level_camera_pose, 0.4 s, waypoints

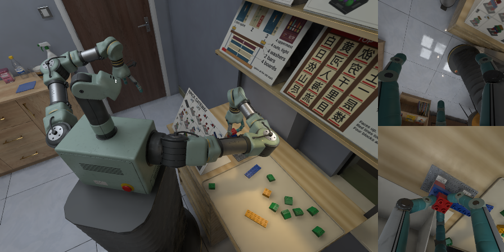R 183 833 798, 0 100 0, 44 0 -90, 27, tips 0 -19 144, 21 11 146, -20 10 145. L -391 608 939, 0 100 0, 98 0 -20, 142, tips 0 82 147, 71 -41 147, -71 -41 147. Base. Camera 944, -5 70 71, 100 8 0
R546708450500600500544500410027t500500500i500500500m500500500 L402652485500600500598500480142t500500500i500500500m500500500 B500500500

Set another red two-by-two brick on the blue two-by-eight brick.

R546709449501600500545499410013t500516492i470488481m530489482
